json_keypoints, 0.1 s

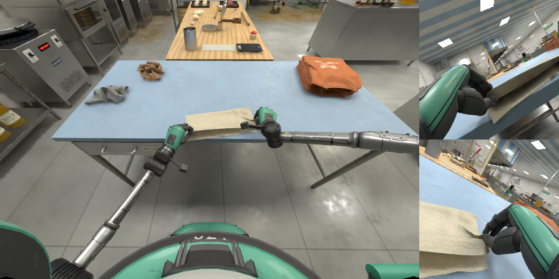R 604 -228 836, 52 2 -85, 83 -25 50, 0, tips 16 46 122, 21 57 125, 4 55 125, -13 51 122, -28 53 109. L 530 89 831, 70 -39 -60, -59 15 -79, 0, tips 17 -43 123, 21 -55 125, 4 -50 126, -13 -47 122, -28 -50 109. Base. Head 0 48. Camera 116 0 1324, 60 0 -80, 0 -100 0
{"right": {"points": [540.5, -230.5, 938.5, 595.3, -225.4, 831.4, 611.8, -230.4, 841.4], "thumb": [15.9, 46.1, 121.8], "index": [20.8, 57.0, 125.2], "middle": [3.9, 54.5, 124.7], "ring": [-12.6, 51.4, 121.5], "little": [-27.7, 52.9, 109.1]}, "left": {"points": [446.4, 136.0, 902.3, 524.5, 90.4, 822.8, 536.3, 87.4, 838.7], "thumb": [16.6, -42.7, 123.1], "index": [20.6, -55.5, 124.7], "middle": [4.3, -50.1, 125.5], "ring": [-12.6, -47.4, 121.7], "little": [-28.0, -49.7, 109.4]}, "base": [0.0, 0.0, 0.000], "head": [0.000, 0.838]}

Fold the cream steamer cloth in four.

{"right": {"points": [540.6, -230.5, 938.6, 595.4, -225.4, 831.5, 611.9, -230.5, 841.5], "thumb": [15.9, 46.6, 121.3], "index": [20.7, 52.5, 123.7], "middle": [3.9, 54.5, 124.2], "ring": [-12.6, 54.4, 121.5], "little": [-27.7, 55.9, 109.1]}, "left": {"points": [446.5, 136.0, 902.5, 524.5, 90.3, 823.0, 536.4, 87.4, 838.8], "thumb": [16.1, -47.2, 121.6], "index": [20.6, -52.0, 123.7], "middle": [4.3, -50.1, 124.0], "ring": [-12.6, -51.9, 121.7], "little": [-28.0, -53.2, 109.4]}, "base": [0.2, 0.0, 0.000]}
